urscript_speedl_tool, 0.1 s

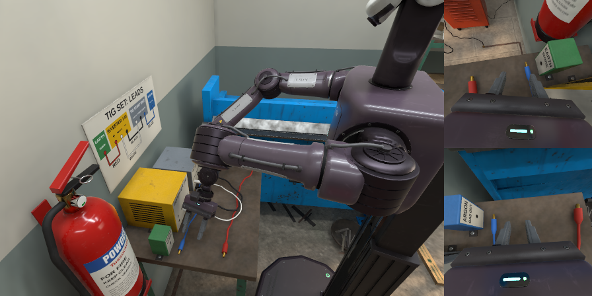R -1 696 934, 11 79 60, 98 0 -18, 31. L -110 690 480, -29 79 -54, -90 -3 43, 50. Base. Camera 756, -1 57 82, 100 1 0

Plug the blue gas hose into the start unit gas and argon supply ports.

speedl(in_tool([-0.006, -0.077, 0.007, 0.00, 0.00, 0.00]), a=5) # right
rq_move(183) # right
speedl(in_tool([-0.013, 0.009, 0.024, 0.48, 0.07, -0.50]), a=5) # left
rq_move(138) # left
set_base([0.000, 0.000, 0.00])
